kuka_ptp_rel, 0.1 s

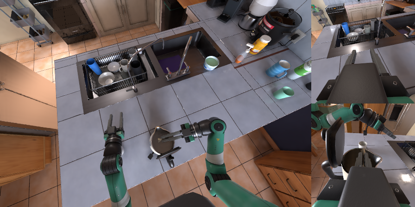R joints 22 -3 117 -103 111 109, 258 -66 216, 13 93 -34, 99 -14 0, 5. L joints -9 -2 117 0 -50 0, 465 126 200, 90 -14 -42, -16 -99 0, 44. Torso joints 477. Base. Camera 252 -21 753, 34 -13 -93, -37 -93 0

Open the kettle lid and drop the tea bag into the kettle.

R: GRIP(7.6)
